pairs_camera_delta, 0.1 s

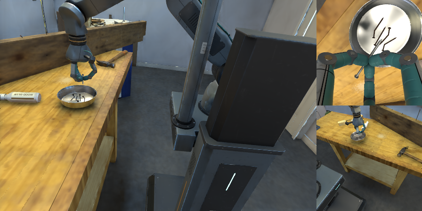R -315 -104 770, -12 84 53, -95 7 -32, 1, tips 0 -10 132, 7 4 132, -7 4 132. Camera 1339, 12 -84 -52

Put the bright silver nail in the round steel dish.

position x=-9 y=+26 z=-25 rotation rx=-1.0 ry=+2.3 rz=+1.7 grip=-1 thumb thumb_x=+0 thumb_y=+3 thumb_z=-2 index index_x=-4 index_y=-2 index_z=-3 middle middle_x=+4 middle_y=-2 middle_z=-3
